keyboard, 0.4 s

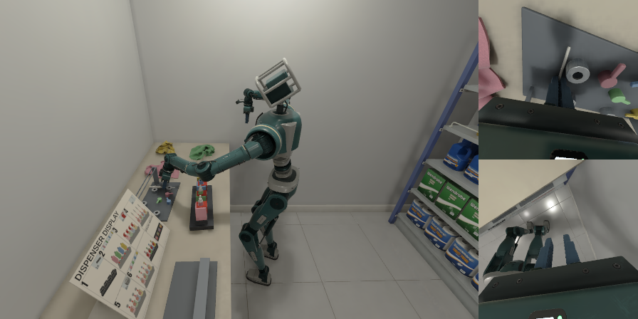R 81 602 1628, -1 100 0, 21 0 98, 22. L -434 860 1127, -30 95 -3, 11 0 -99, 3. Base. Camera 883, 2 50 87, 100 -4 0

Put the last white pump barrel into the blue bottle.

L> d2 r35 s5 i2 q5 x3
